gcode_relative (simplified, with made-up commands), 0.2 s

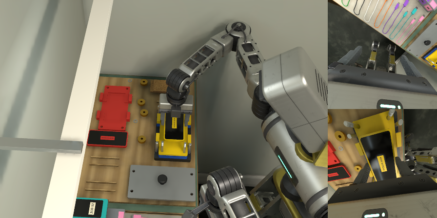R 275 -392 909, 0 0 -100, -94 35 0, 70. L 347 75 1075, 0 0 -100, 0 -100 0, 110. Base. Camera 655 486 2103, -23 -60 -76, -95 31 4

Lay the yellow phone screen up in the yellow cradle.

T1 G91 G1 X0.4 Y-0.2 Z-14.3 A0.0 B0.0 C0.0 S60.4
